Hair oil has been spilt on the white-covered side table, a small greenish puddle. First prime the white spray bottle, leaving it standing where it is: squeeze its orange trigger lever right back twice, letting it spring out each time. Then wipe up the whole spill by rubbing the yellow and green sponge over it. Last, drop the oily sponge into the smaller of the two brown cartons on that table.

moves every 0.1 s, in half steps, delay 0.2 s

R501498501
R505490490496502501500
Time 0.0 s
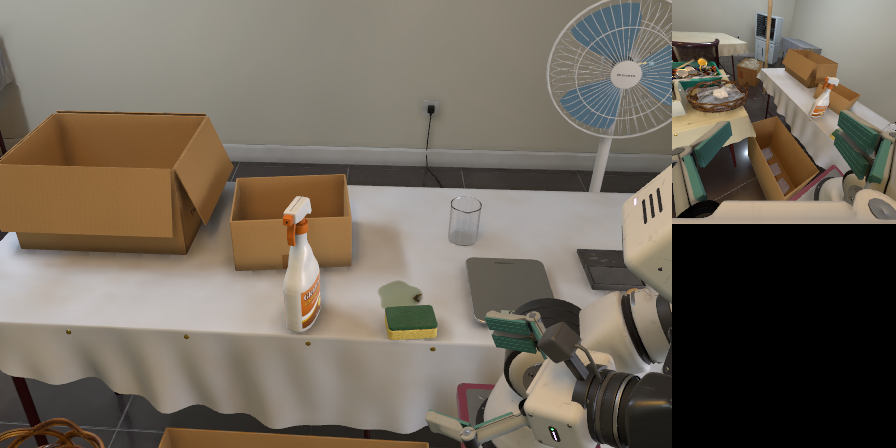C533 R533625371429534562560481578120e648602384

R509476475489504505500
R514460454481506509500
R519448435476506512497
R523440426470508515500e487506463
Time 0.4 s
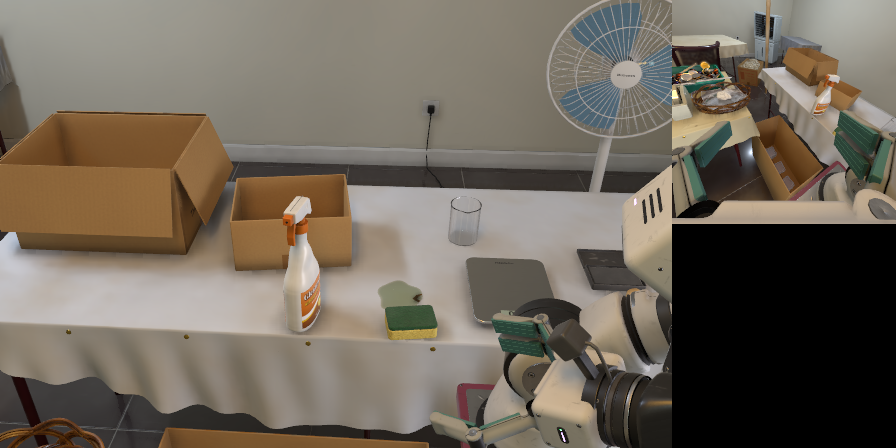C533 R534620365430536561562489577120e647602382

R523436423467510515500e483508456
R520434426467510515500e478502457
R516432435467508515497e475494465
R510428449464504512500e475486477
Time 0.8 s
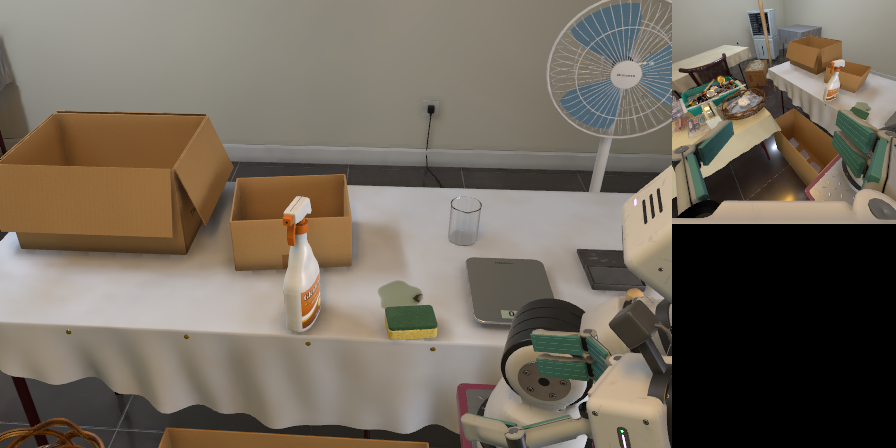C533 R538609351429541558567511574117e644603376

R504426466464502509497
R493424490464500506500
R483424514465494503500
R475426540466490502500
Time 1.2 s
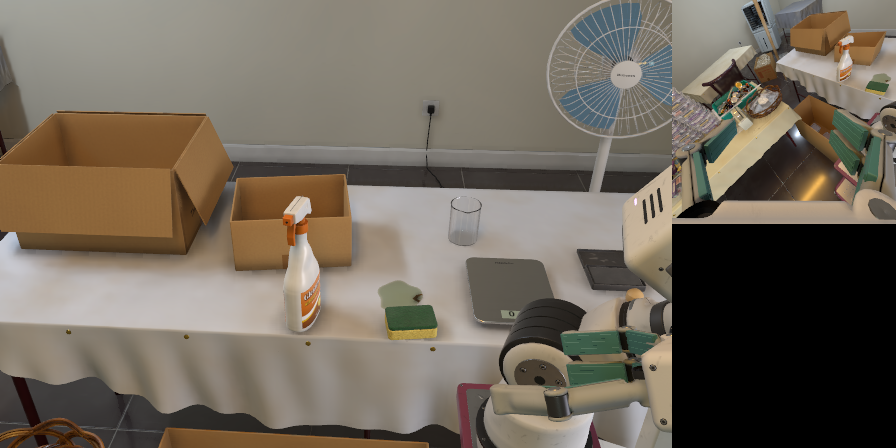C533 R540593340428549548567535565111e639600371

R469430560467488501496e488454569
R463436577472486499500e490456576
R461444584477484497500e490460576
R459452588483486497500
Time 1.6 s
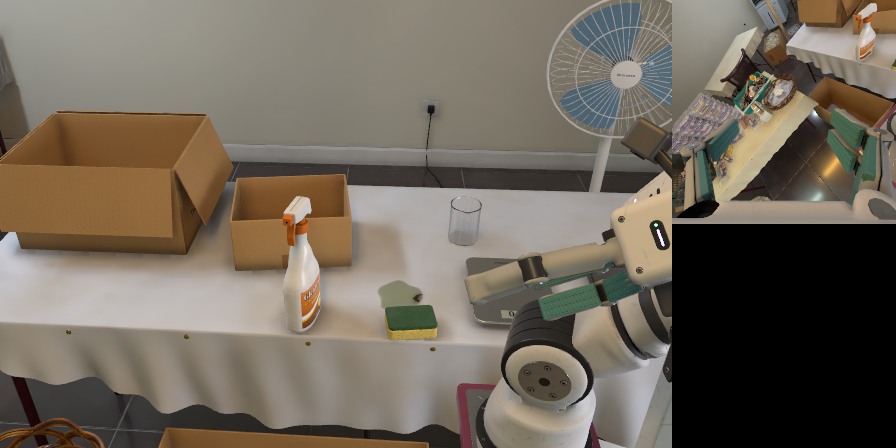C533 R533578350424559529563552559107e635589382

R461462590487490498497
R461470595491492503500
R461476598496492504500
R461484601503494506500e502498540
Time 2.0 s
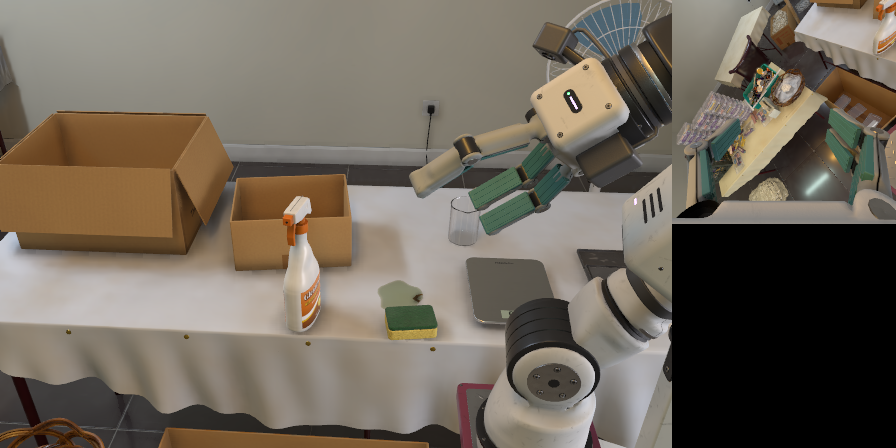C533 R524569370424563513558558558104e632581398

R461494601507498507497
R463502601512502510500
R465510602517504512500
R466514601519504512500
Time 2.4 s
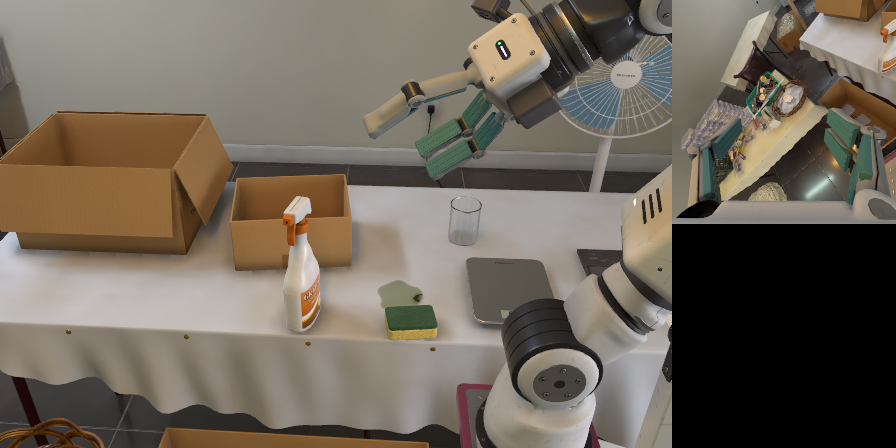C533 R516567392421560512553559561101e632580408

R466518601521506513500e517512500
R466520601522506515500
R468520600522506515497
R468520600522506515500
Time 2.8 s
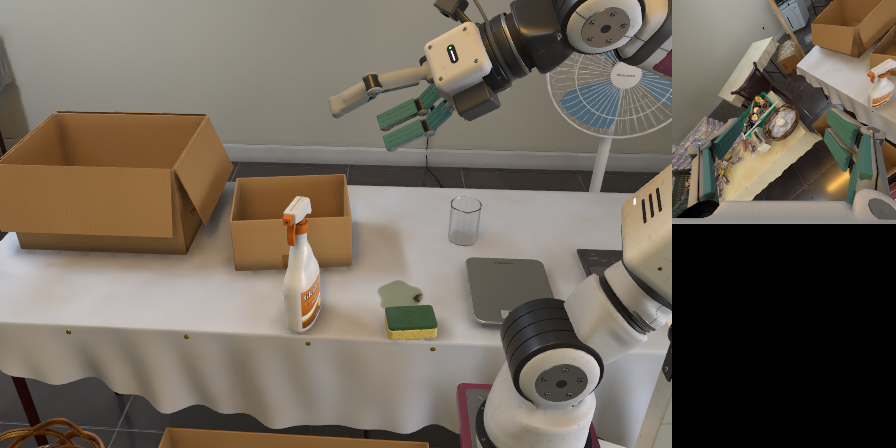C533 R507572417416549523550553569101e635582412

R468520600522506515500
R468520600524508513500
R466520601524508513500e485490476
R466518601522506515500e478484471
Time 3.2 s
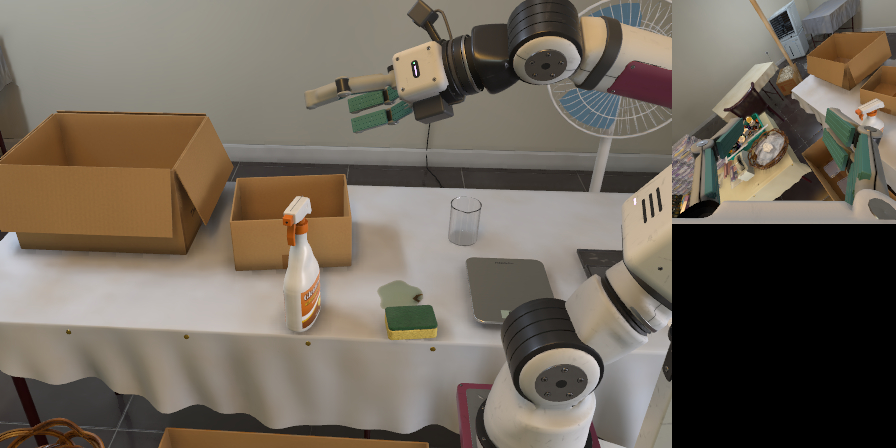C533 R500577436413538532548547574098e636583413

R466520601522506515497
R466520601524506513500
R466520601524506513497
R469524598525504512500
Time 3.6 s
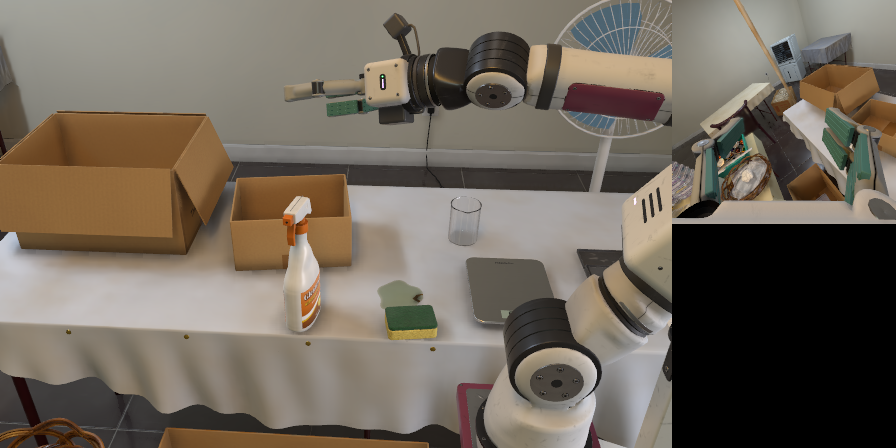C533 R492582458412524541547538580095e631579409

R473532597525502509500
R481542596528500504500
R488550592531496498497
R492558585534494492500
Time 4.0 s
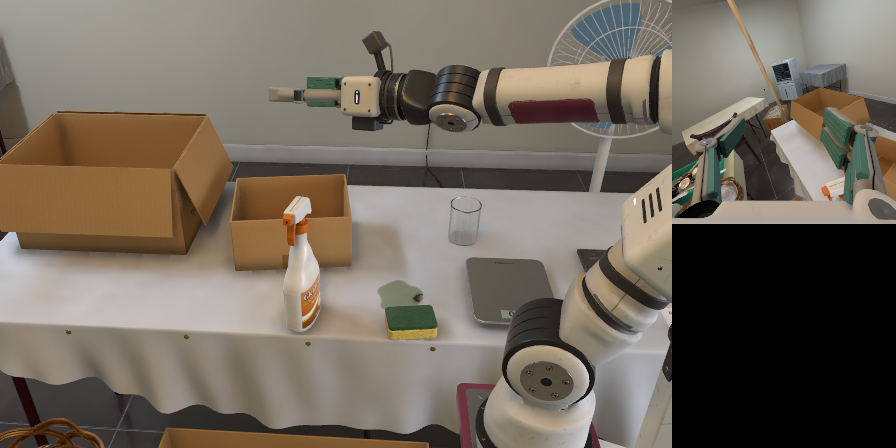C533 R486589479411510545546526585094e614570403

R498560574534492490500
R504566562531488490500
R511574555530484488496
R519582546523480489500
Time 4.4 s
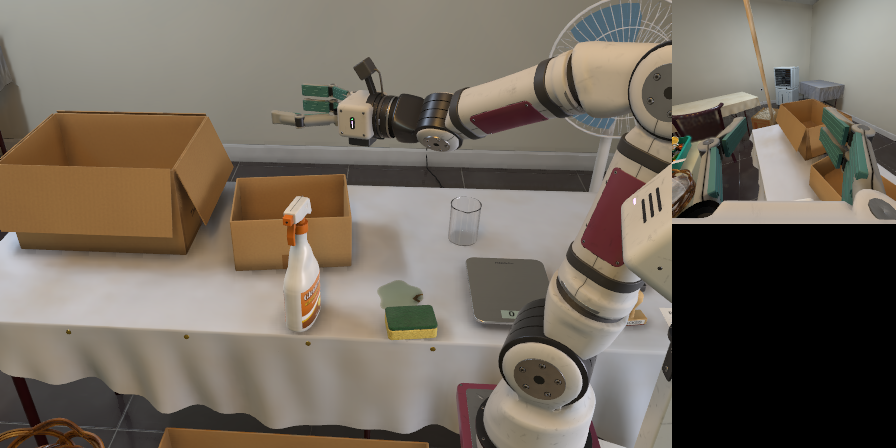C533 R484603497409505541542500591091e593562409

R526584530514474495500
R535582514503470500500
R541574497491470505500
R539560485486472508500
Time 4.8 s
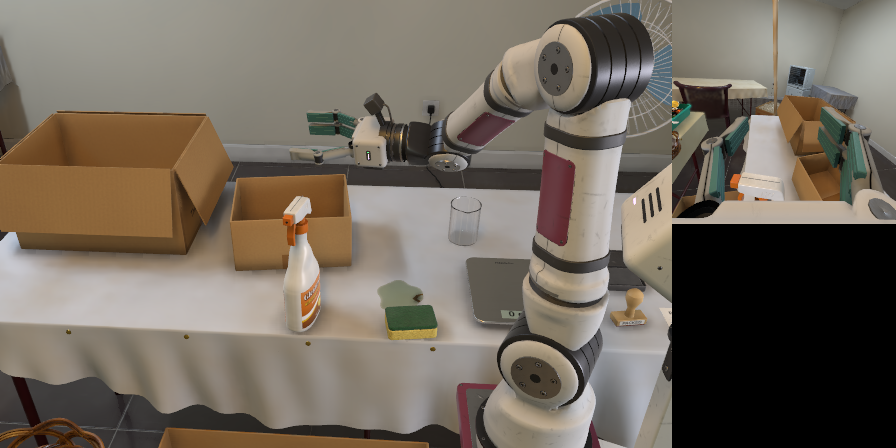C533 R490624505403506523522485596087e566561427

R534548481483476508500
R527534482484480507500
R519522485489486505500
R510510490493492504500
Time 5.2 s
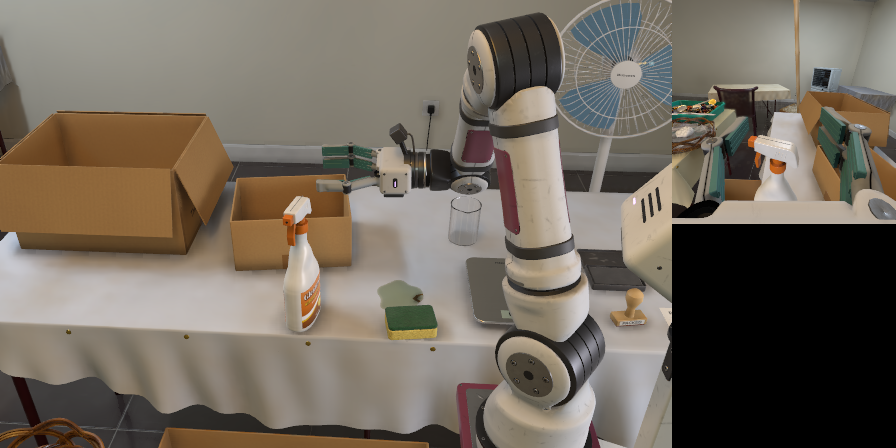C533 R497635502400503507507495600087e554565439

R506502494497496503500
hold
R501496499500498500500
hold
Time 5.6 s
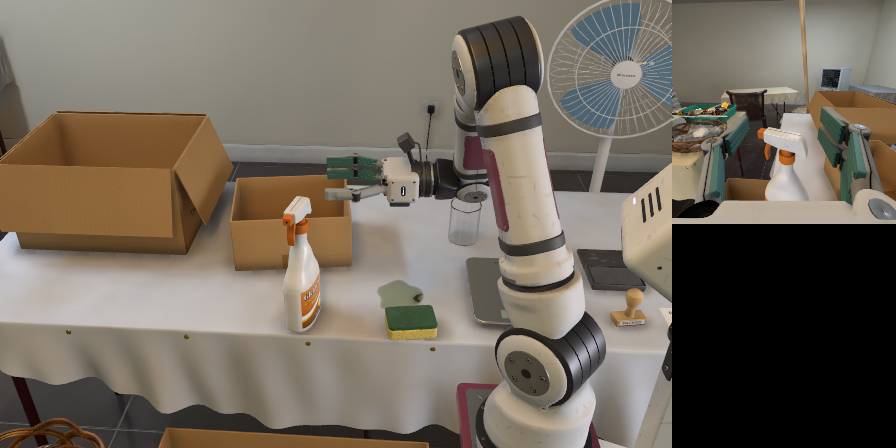C533 R499638501400501502502500600087e551568446

hold
hold
hold
R503494497
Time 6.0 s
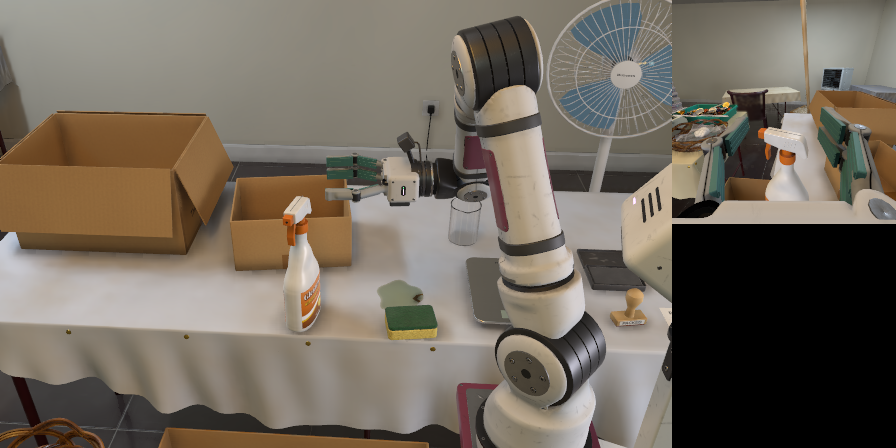C533 R499638501400501501501500600087e551568446

hold
R503494497
hold
hold
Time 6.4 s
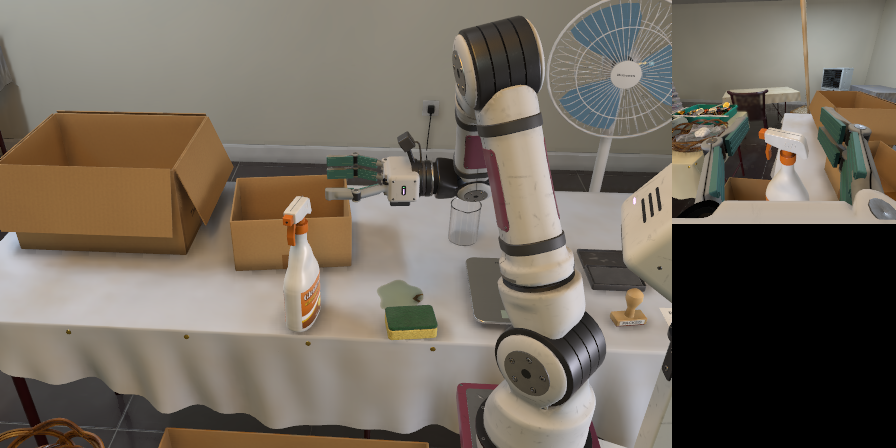C533 R499637500400501501501500600087e551568446

hold
R501500499
R500510500e497514500
R500524500e499528501
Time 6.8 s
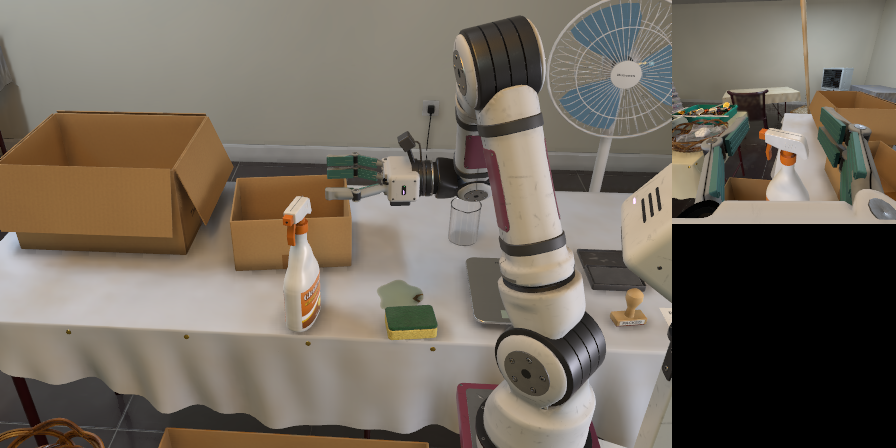C533 R499637500400501501501500600087e551568445

R500538500e498538504
R501546499e494542511
R501548499e493544510
R503542500e494542506
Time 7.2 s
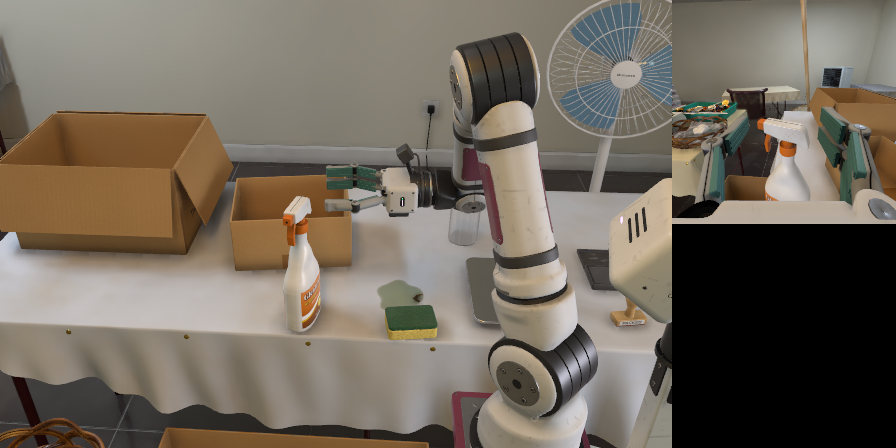C533 R499644501400501501501500600087e550573446

R503538500e499540501
R501538499e499540501
R501538499e499540501
R503534500e500538500
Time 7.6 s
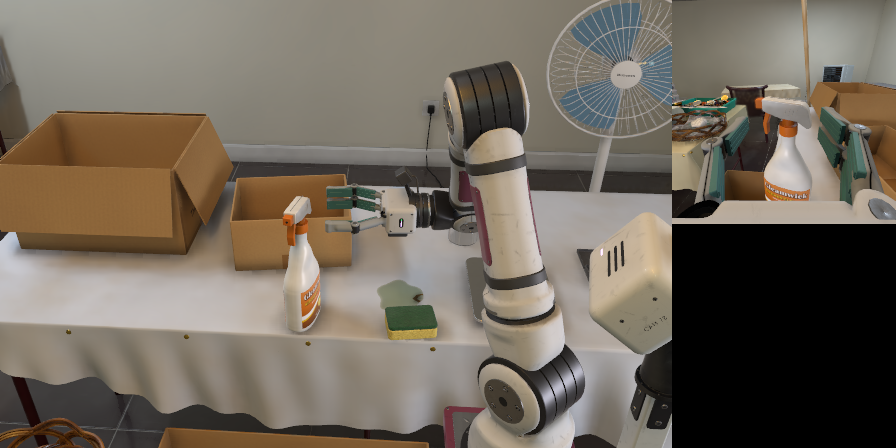C533 R499655500400501501501500600087e549583448

R504534499e501538499
R504536499e501540499
R503530500e506538492
R503516500e509526489
